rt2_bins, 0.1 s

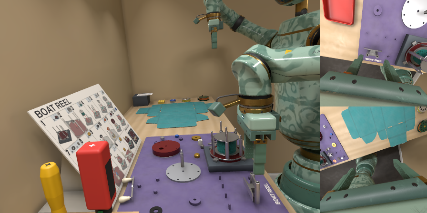R 391 -237 371, 0 0 -100, 0 -100 0, 110. L 345 442 104, 0 -1 -100, 8 -100 1, 59. Base. Camera 446 907 358, 21 -95 -24, -98 -19 -10

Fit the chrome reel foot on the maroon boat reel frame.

0 128 128 128 128 128 128 0 128 129 127 128 128 128 118 128 128 128
